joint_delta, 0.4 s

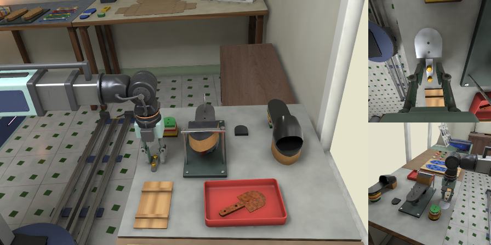R joints -4 87 64 43 0 -88 94, 614 39 781, 0 0 -100, 100 0 0, 30. Torso joints 545. Camera 801 -654 1386, -11 81 -57, 99 7 -8

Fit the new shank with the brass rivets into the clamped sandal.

R500497500500500504500470
